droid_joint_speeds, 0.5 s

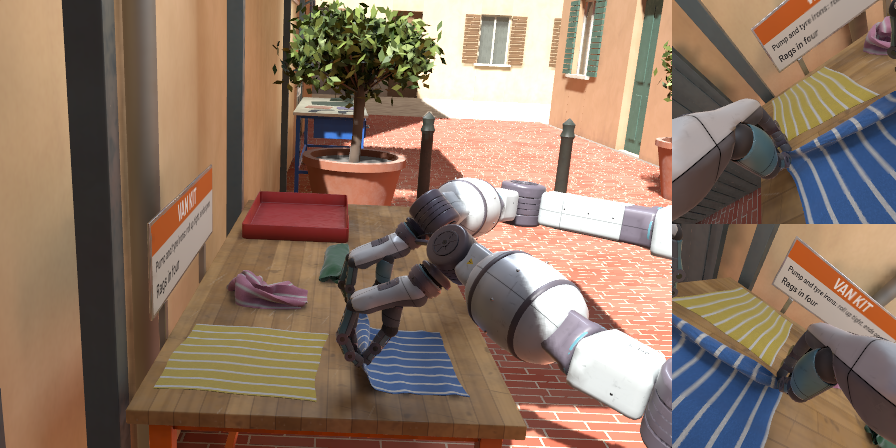R joints 126 44 -84 100 52 -70 60, 893 -157 918, 15 0 -99, 99 1 15, 0, tips 20 52 152, 28 68 154, 6 66 153. L joints 120 37 -75 99 47 -78 60, 895 95 919, 15 1 -99, -99 0 -15, 0, tips 22 -52 151, 30 -70 154, 6 -68 152. Torso joints 270. Base. Camera 963 1219 1459, -1 -97 -26, -100 -1 4

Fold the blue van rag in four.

[-0.02, -0.09, -0.01, -0.20, 0.08, 0.05, -0.11, 1.00, 0.000, 0.000, 0.000, 0.000, 0.000, 0.000, 0.000, 0.000, 0.000, 0.00, -0.07, -0.04, -0.19, 0.06, 0.08, -0.08, 1.00, 0.000, 0.000, 0.000, 0.000, 0.000, 0.000, 0.000, 0.000, 0.000, -0.004, 0.000, 0.000, 0.000]
